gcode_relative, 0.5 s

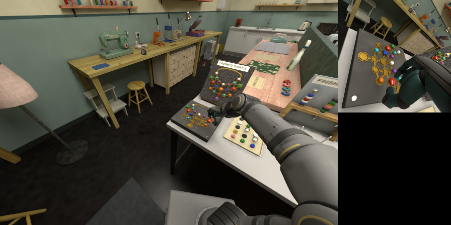R 459 11 107, 1 0 -100, 94 35 1, 14, tips 14 21 91, 14 57 92, 6 36 62. Base. Head 8 42. Camera 38 170 527, 73 10 -68, 14 -99 0

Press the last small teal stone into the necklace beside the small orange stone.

G91 G1 X-14.6 Y-5.1 Z6.9
